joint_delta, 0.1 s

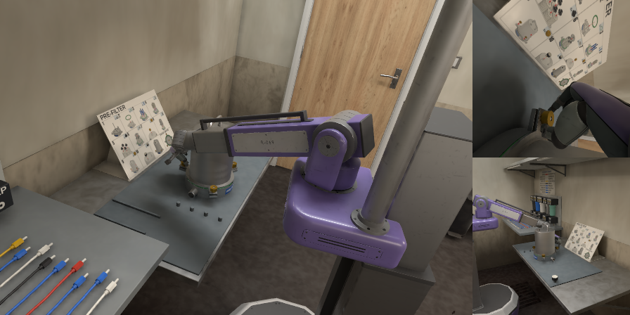R joints 23 67 131 -53 -45 35, 610 -366 785, -31 -42 -85, 80 -59 0, 6, tips 15 28 121, 15 66 123, 7 33 78, -8 29 71, -16 31 61. Torso joints 706. Base. Camera 194 845 1555, 13 -86 -49, -96 -23 14

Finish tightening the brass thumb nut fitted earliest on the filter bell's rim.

R497503505499477518494t503517495i503482496m500499496r500499496l500499497 B500500500
